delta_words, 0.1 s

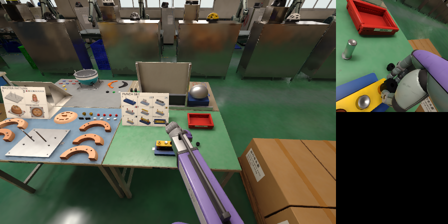R 115 776 580, -1 100 -1, 87 1 49, 22, tips 16 29 121, 21 66 122, 4 66 122, -13 63 120, -28 65 108. Base. Camera 894, 0 66 75, 100 0 0

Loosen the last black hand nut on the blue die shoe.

R near 1 ccw 32 close 15t500517495i500491498m500496499r500501500l500500500
